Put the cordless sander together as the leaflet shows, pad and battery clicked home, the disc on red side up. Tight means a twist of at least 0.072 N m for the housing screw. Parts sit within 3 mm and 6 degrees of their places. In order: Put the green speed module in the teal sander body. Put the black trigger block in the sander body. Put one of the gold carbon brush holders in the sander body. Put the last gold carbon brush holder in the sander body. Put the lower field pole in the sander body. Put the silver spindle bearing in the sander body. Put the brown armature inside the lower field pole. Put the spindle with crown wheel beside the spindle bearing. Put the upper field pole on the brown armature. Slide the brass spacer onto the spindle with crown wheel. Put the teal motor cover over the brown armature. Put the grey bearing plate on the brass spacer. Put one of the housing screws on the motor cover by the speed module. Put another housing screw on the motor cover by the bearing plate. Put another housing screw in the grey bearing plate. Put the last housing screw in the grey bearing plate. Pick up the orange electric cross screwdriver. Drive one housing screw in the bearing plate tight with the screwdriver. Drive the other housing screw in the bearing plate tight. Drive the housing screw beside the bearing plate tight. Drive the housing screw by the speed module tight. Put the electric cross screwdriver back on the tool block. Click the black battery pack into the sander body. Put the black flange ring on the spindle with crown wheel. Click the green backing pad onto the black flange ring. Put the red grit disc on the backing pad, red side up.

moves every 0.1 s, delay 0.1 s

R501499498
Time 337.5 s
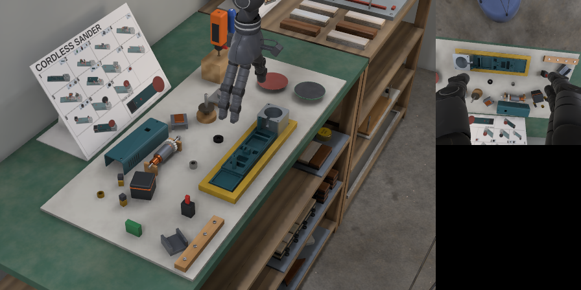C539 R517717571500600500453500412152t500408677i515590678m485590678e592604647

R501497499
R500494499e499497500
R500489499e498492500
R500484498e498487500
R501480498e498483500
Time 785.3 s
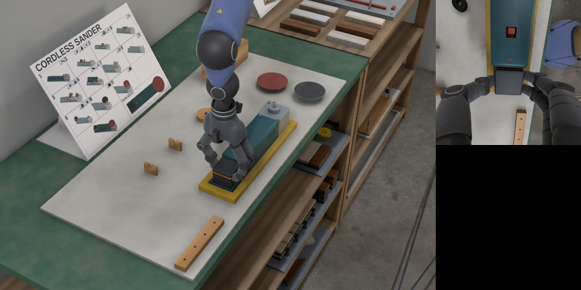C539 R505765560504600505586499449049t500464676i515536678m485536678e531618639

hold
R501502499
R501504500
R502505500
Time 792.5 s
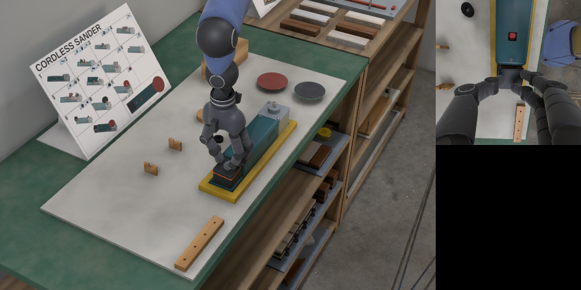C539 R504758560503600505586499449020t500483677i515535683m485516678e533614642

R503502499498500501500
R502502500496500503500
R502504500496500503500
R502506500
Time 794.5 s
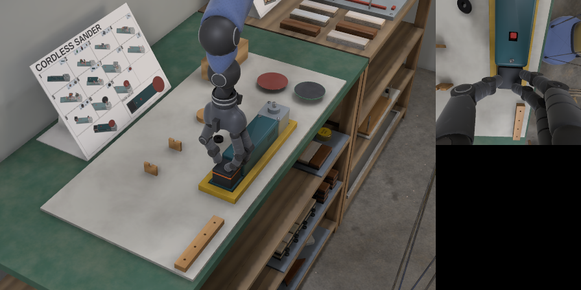C539 R504760561501600500586499450026t500476678i515533681m485517678e535615646

R501489499
R501489499i500495499m500502500
R502493499t500502499i500493498
R501495499i500493498
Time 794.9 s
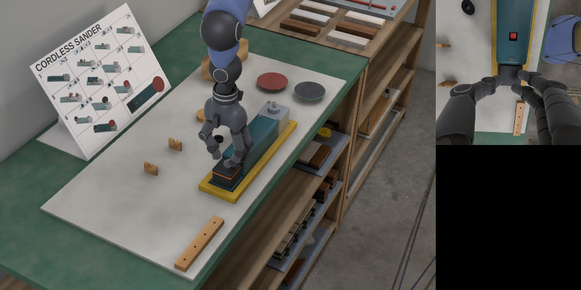C539 R504756561500600500586500449024t500476678i515528681m485517678e535613647

Rt500502499i500494498
Rt500502500i500496499
Ri500497499m500501500
hold
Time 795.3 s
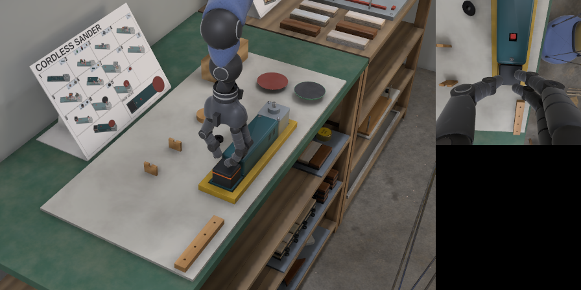C539 R504756561500600500586500449019t500479677i515521679m485519678e535613647

Rt500490504i500509503m500511504
Rt500470506i500532506m500532506
Rt500449504i500553503m500556503
Rt500445498i500554498m500558497
Rt500461495i500539494m500541494
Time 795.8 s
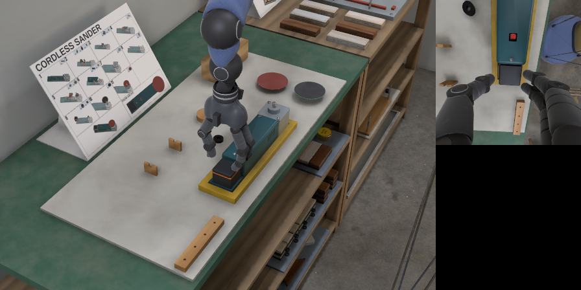C539 R504756561500600500586500449076t500450683i515549685m485549684e535613647

Rt500477494i500522495
Rt500489496i500510497
hold
R501497500500499500500t500503499i500497499m500497499
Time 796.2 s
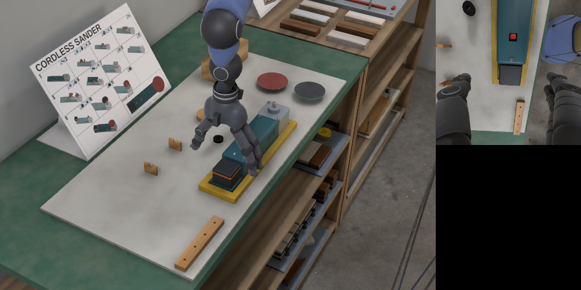C539 R504756561500600500586500449152t500408677i515590679m485590679e535613647

R500490507500496500500t500512499i500489499m500489499
R499483518500491500500i500489500m500489500
R497484535500481500500t500510499i500489499m500489499
R496490547500472500500t500508500i500489500m500489500e520480529
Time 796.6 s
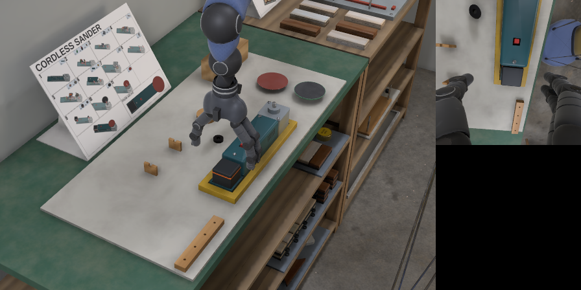C539 R503752564500600500589500455139t500418677i515580678m485580678e537610650

R495494552500467500500t500507501i500489500m500489500e522484530
R495497550500465500500t500506500i500488500m500488500e526499535
R496500549501464500500t500507500i500488500m500488500e526505534
R495504548501465500500t500507500i500488500m500488500e522503527
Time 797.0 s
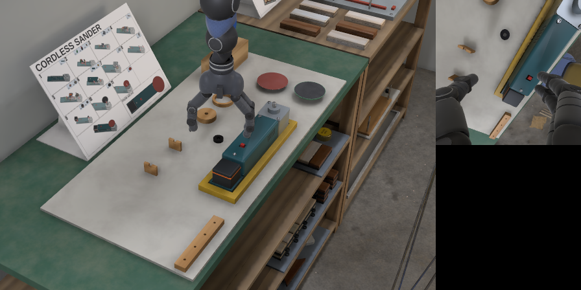C539 R501750585500600500600500498117t500427677i515567678m485567678e547604663

R495515546501469500500t500508500i500488500m500488500e520515524
R496529542500474500500t500508500i500488500m500488500e522536526
R498541531500483500500t500509500i500488496m500488496
R499546519501491500500t500509500i500488490m500488490e505540505
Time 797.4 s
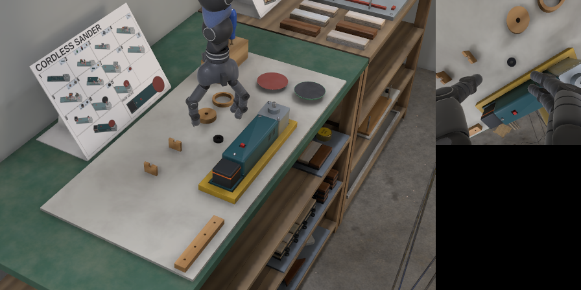C539 R499756604501600500591500542093t500436677i515552678m485552678e556610674

R500542508501495501500t500510499i500487483m500487483e500534498
R501530502t500510500i500489486m500489486
R500513499t500511494i500497493m500497493
R503507498t500512488i500497497m500497497
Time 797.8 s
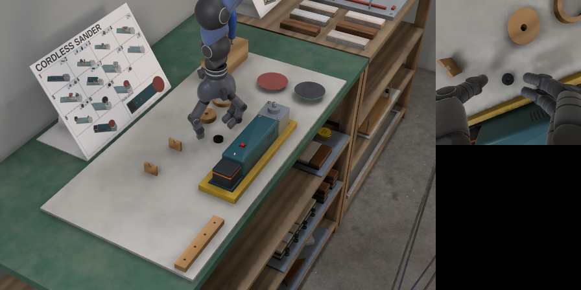C539 R498773610501600500587500550064t500448676i515534662m485535662e557622675

Rt500512484i500498499m500498499
Rt500511490i500500499m500500499
Rt500508499i500494498m500494498
Rt500498501i500499500m500499500
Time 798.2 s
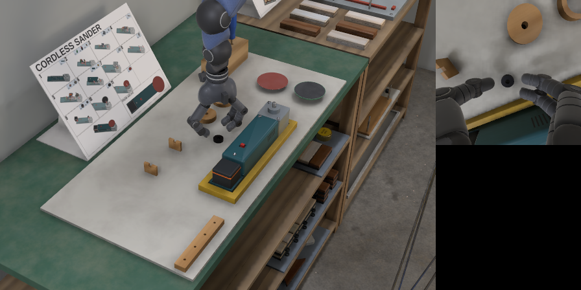C539 R499775610500600500587500550044t500465661i515532660m485532660e557624675

Rt500500497
R500498498
Rt500507496i500494498m500494498
Rt500498500i500501500m500501500
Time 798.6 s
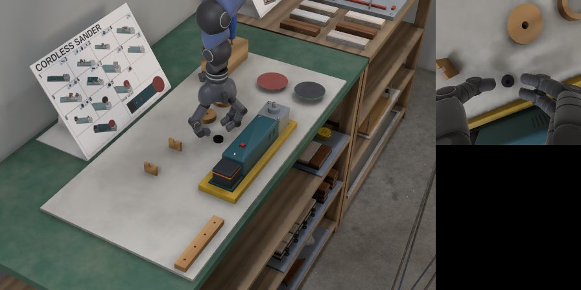C539 R498775610500600500587500550042t500466659i515531660m485531660e557624675

Rt500499500
Rt500498500
R501501499
R501506499
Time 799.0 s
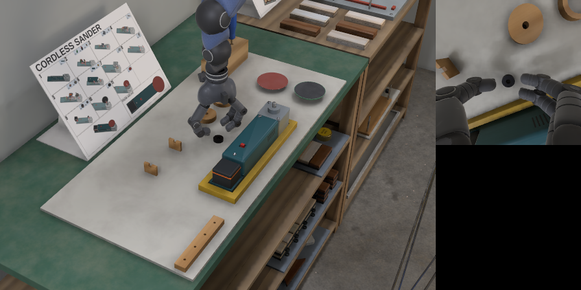C539 R498775610500600500587500550042t500466659i515531660m485531660e557624675

R501510499
R501511499
R501509499
R501506499
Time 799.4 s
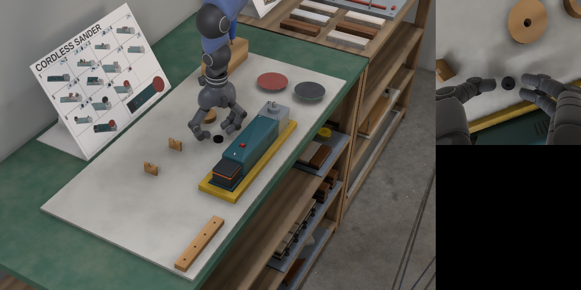C539 R498779610500600500587500550042t500467658i515531660m485531660e556627674

R501503499
hold
hold
hold
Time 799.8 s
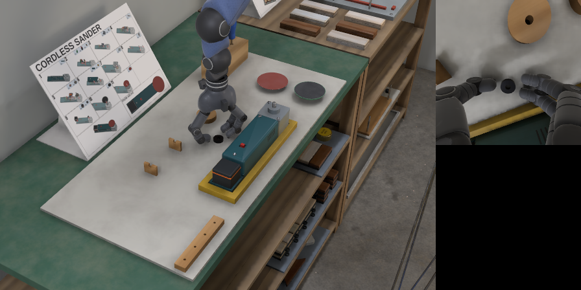C539 R498781610500600500587500550042t500467658i515531660m485531660e556628674

Rt500507500i500496500m500496500
hold
Ri500496500m500496500
Rt500503500i500496500m500496500
Ri500496500m500496500
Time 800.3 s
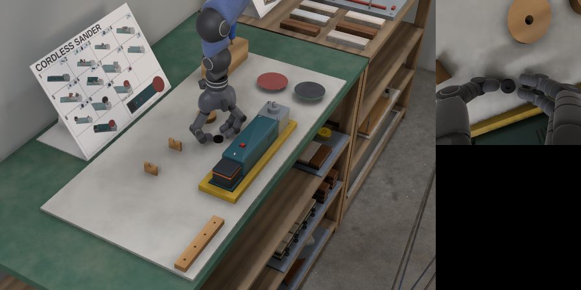C539 R498781610500600500587500550031t500473658i515527660m485527660e556628674

Rt500502500i500496500m500496500
Rt500502500i500496501m500496501
Rt500503500i500496501m500496501
Rt500503500i500495500m500495500
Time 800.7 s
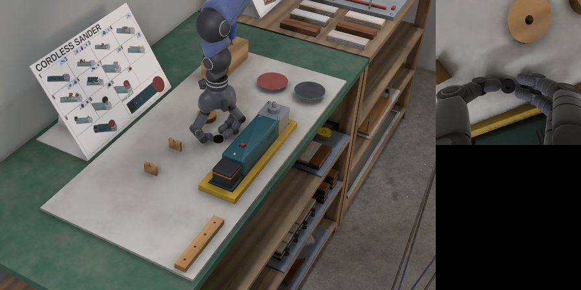C539 R498781610500600500587500550024t500476659i515522660m485522660e556628674

Rt500503500i500495500m500495500
Rt500499500i500495500m500499500
Ri500495500
Ri500495500
